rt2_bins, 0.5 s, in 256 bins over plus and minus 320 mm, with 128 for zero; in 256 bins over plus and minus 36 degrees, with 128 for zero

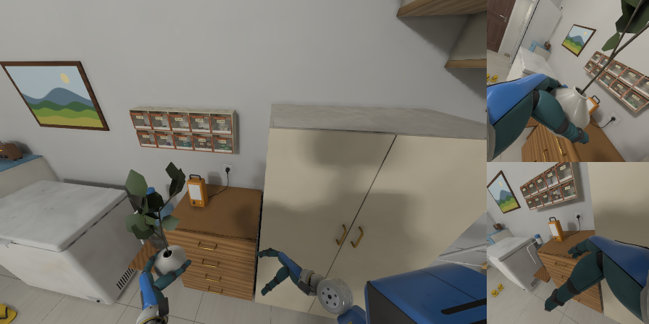R 398 -180 1143, 25 80 -55, 96 -30 0, 96, tips 15 -12 123, 21 106 124, 4 106 125. L 481 94 1231, 78 -58 -22, -60 -80 -1, 78, tips 14 5 125, 21 -88 125, 3 -87 126. Base. Head -18 30. Camera 137 -26 1747, 82 -27 -50, -31 -95 0

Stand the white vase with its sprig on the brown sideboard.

0 128 128 128 128 128 128 0 128 128 128 128 128 128 128 128 128 128 128 128 128 128 128 88 128 128 128 128 128 128 128 128 128 172 150 71 128 128
